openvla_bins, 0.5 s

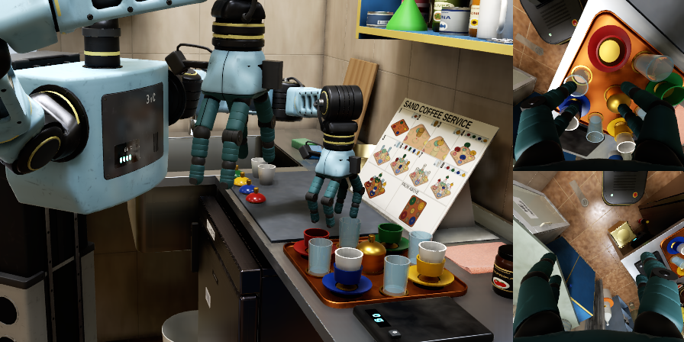R -25 -11 756, -3 96 27, 37 -24 90, 112, tips 19 -66 131, 19 66 131, -19 66 131, -19 -66 131. L 154 84 1247, -2 97 26, 68 -17 71, 59, tips 19 38 131, 19 -37 131, -19 -38 131, -19 38 131. Base. Camera 526, 3 -96 -27

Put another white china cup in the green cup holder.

128 128 128 128 128 128 255 128 128 128 128 128 128 128 128 128 128 128 128 111 105 217 128 128 128 137 128 128 128 128 128 128 128 128 128 128 128 128 128 128 128
